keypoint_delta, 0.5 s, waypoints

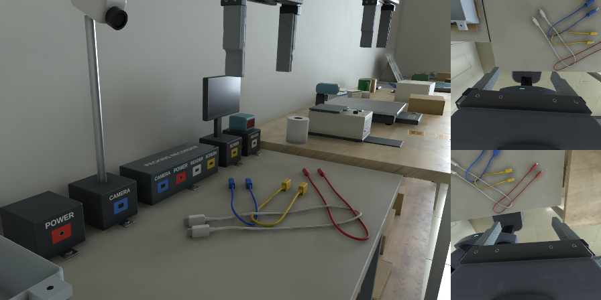R 300 -11 753, 0 100 0, 58 0 81, 110. L 46 24 457, 0 100 0, 58 0 81, 110. Base. Camera 322, 1 29 96, 100 -2 0

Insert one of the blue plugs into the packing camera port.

R500502504500500500500500500 L500500504500500500500500500 B564383530
